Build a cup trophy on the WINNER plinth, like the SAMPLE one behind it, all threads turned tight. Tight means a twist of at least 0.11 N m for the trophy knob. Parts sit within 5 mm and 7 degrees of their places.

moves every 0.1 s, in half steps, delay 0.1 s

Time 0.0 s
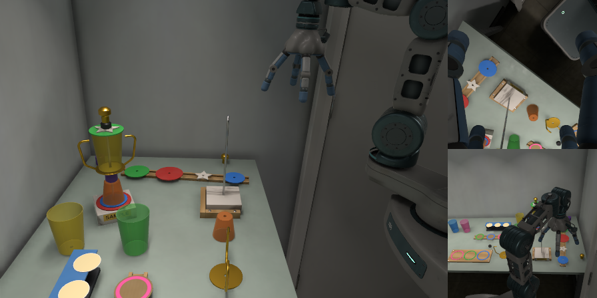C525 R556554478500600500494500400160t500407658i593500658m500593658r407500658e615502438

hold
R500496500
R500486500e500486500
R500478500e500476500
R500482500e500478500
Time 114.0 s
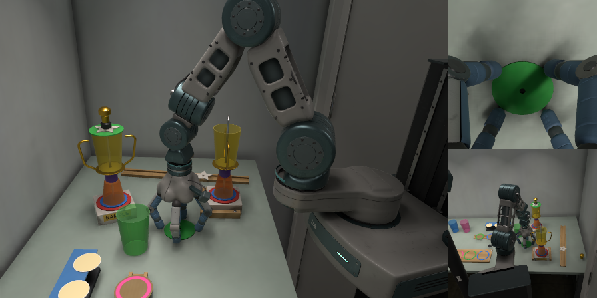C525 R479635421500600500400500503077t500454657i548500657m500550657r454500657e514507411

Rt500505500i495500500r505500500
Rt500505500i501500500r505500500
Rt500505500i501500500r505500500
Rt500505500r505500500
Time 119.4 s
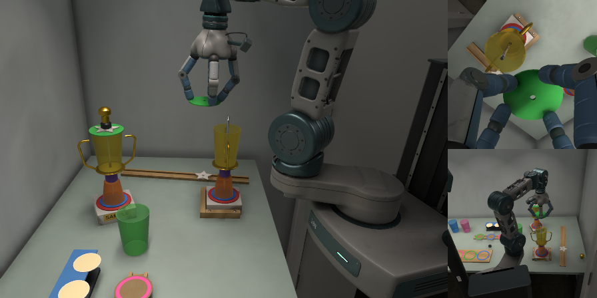C525 R496555452499600500400499494057t500478657i540500656m500554658r465500656e554499409

hold
R521504502
R541508504
R556512504
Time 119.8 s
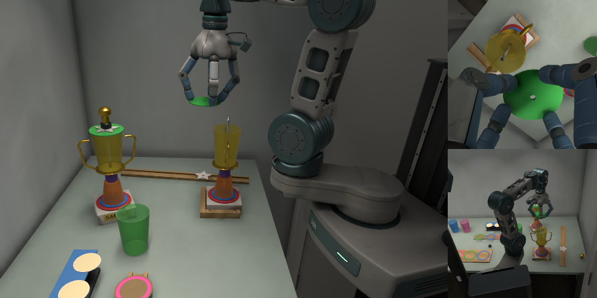C525 R497556452500600500400500494057t500478657i540500656m500554658r465500656e555499409

R557512504
R552514505
R543516504
R523518501e509504487
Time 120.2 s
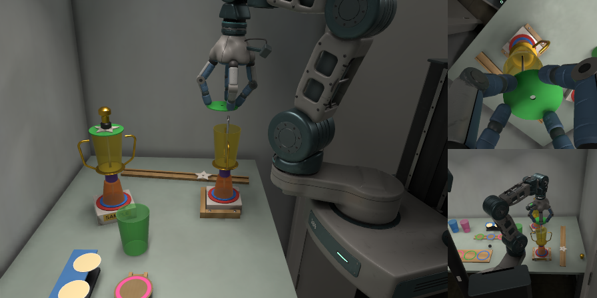C525 R510559453500600500400500494057t500478657i540500656m500554658r465500656e563502403

R508518500
R500518500
R500518500
R500516500
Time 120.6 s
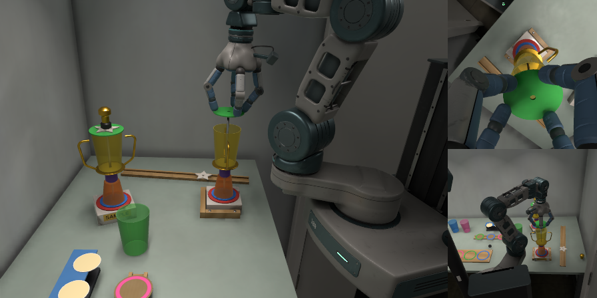C525 R512563453500600500400500494057t500478657i540500656m500554658r465500656e563502402

R499516498
hold
R500504500
hold
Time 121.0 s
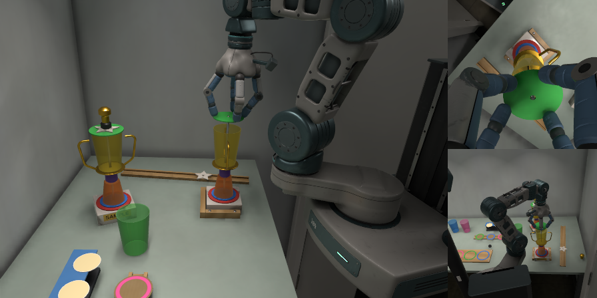C525 R512566453500600500400500494057t500478657i540500656m500554658r465500656e563502402

hold
R500506500
R500510500
R500512500
R500512500
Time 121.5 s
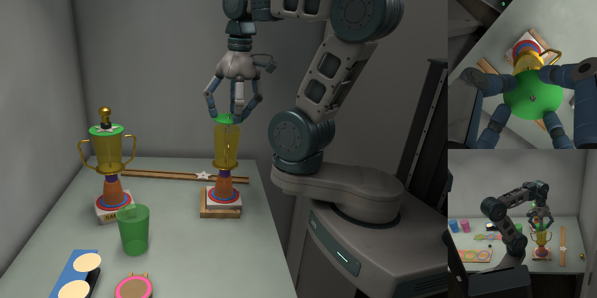C525 R512567453500600500400500494057t500478657i540500656m500554658r465500656e563502402

R500508500
hold
R500500500
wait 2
R500510500
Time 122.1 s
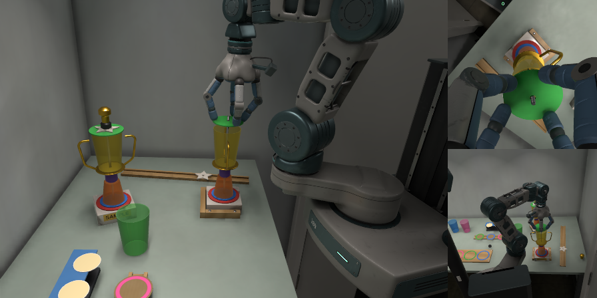C525 R512568453500600500400500494057t500478657i540500656m500554658r465500656e563502402

R500518500
R500522500
R500520500
hold
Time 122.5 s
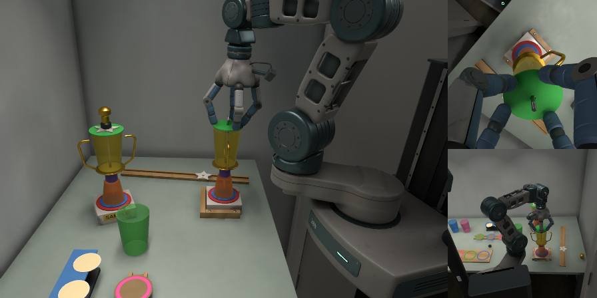C525 R512572453500600500400500494057t500478657i540500656m500554658r465500656e563502402

hold
R500500500
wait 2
Rt500504498i499500500m500487498r503500500
Rt500487504i521500505m500500503r482500505
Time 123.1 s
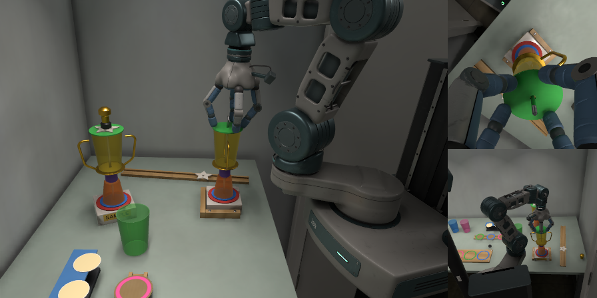C525 R512573453500600500400500494057t500478657i540500656m500554658r465500656e563502402

Rt500465507i548500503m500520504r443500501
Rt500441503i575500485m500532502r426500490
Rt500446497i557500484m500533498r436500482
Rt500468495i539500480r459500479
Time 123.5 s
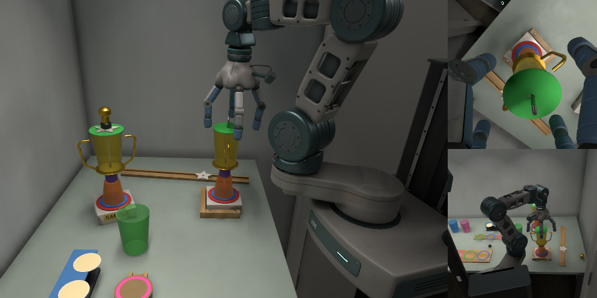C525 R512573453500600500400500494125t500432664i596500655m500575662r407500657e563502402

Rt500484495i518500488m500513497
Ri510500492m500507498r489500491
Rr496500497
R500484500t500510499m500489499r497500498
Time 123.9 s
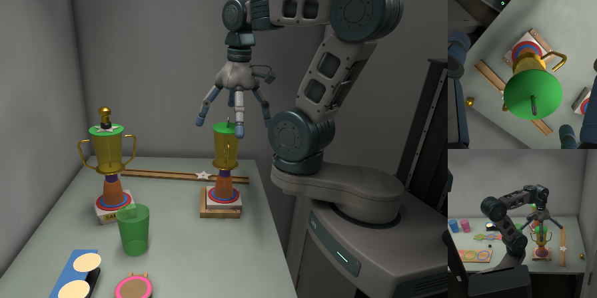C525 R512573453500600500400500494160t500407658i623500639m500592658r378500639e563502402

R500458500
R503448518500494500500t500511499m500489499
R509458550500482500500t500511500m500489500
R514484579498472499500t500512500m500488500
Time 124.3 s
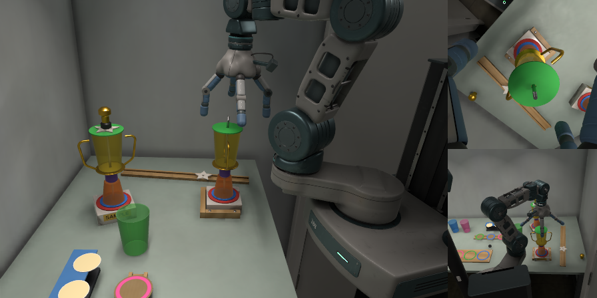C525 R512564457500600501401500489138t500422657i624500638m500579657r376500638e562501405

R517510599498466499500t500512500m500488500
R515534598500462500500t500512500m500489500
R505550584502462501500t500512500m500488500
R492562565502462501500t500512500m500488500
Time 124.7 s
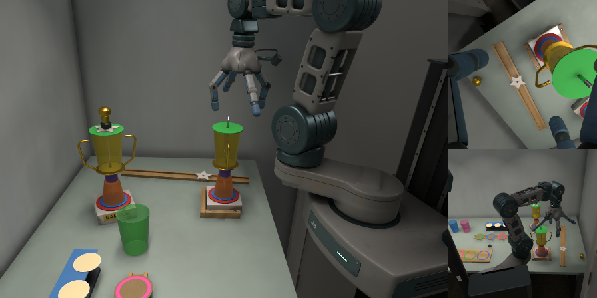C525 R515568475500600499406500466112t500436657i624500638m500566658r376500638e558499416

R482572549502462499500t500512500m500488500
R476582537502460499500t500512500m500488500
R471588528502460501500t500512494m500488500
R467592521501462502500t500512484m500488491
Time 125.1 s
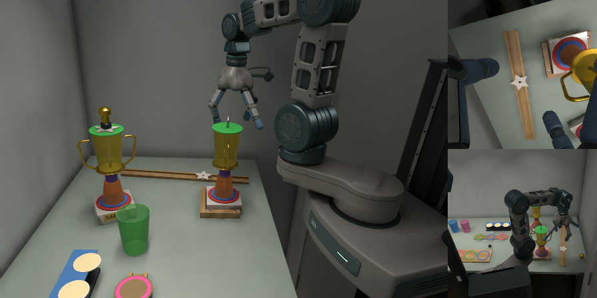C525 R511584485501600499419500441082t500451657i624500638m500552658r376500638e553498429

R461596516501462502500t500512474m500488481
R458600513502462501500t500510477m500486471
R458602506502460501500t500504488m500492480
R457604503502460501500t500502496m500496488
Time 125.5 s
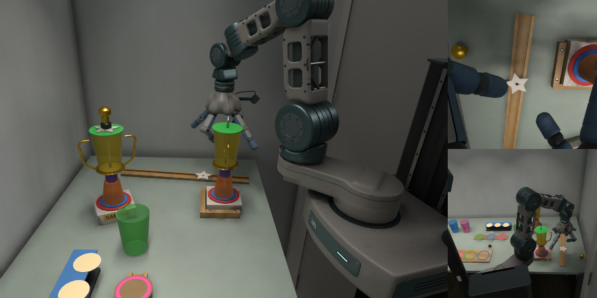C525 R503604488501600499438500421050t500467630i624500638m500535636r376500638e544500441

R455604503502462501500t500501499m500500501
R456594501502466501500t500504497i498500502m500496500r503500502
R466576498501472502500t500501500i500500499m500499499r501500500
R476550497501482502500t500502498i498500502m500495494r503500503
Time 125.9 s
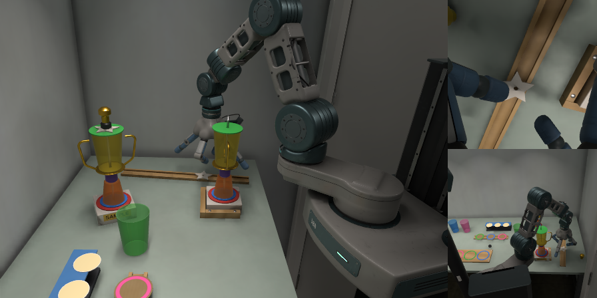C525 R495624489501600499461500408044t500469628i623500639m500532631r377500639e531506453

Rt500499500i501500499m500501496r498500499
Rm500501498
hold
R500500500t500499500
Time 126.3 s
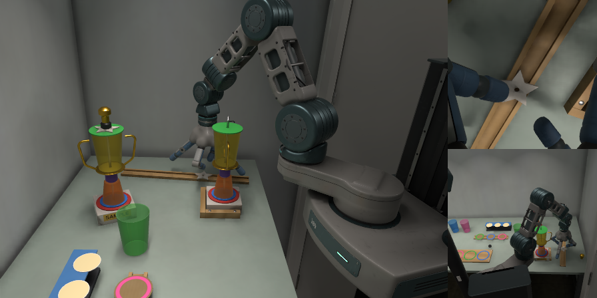C525 R493628489500600499466500406045t500468628i623500639m500532627r376500638e527509456

R500504500
R501520502
R499536502502502499500
R499542502
